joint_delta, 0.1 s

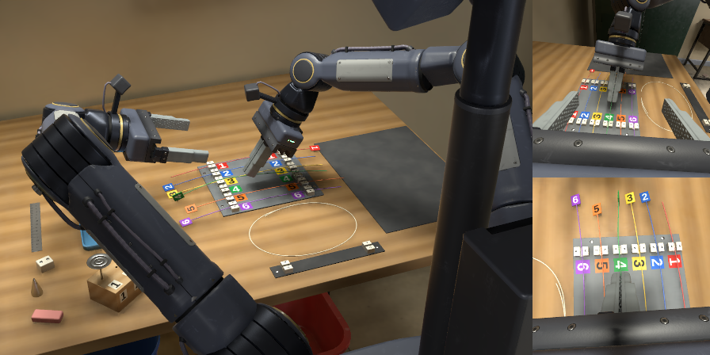R joints 2 53 34 71 -22 54 -63, 588 25 43, 9 52 -85, 99 0 10, 1. L joints 22 43 17 68 40 81 71, 571 141 140, 0 -95 -31, -100 0 1, 110. Torso joints 329. Base. Camera -548 407 807, 79 -29 -55, -35 -94 -1

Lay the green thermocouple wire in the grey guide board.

R427513434474449530565504 B500500500
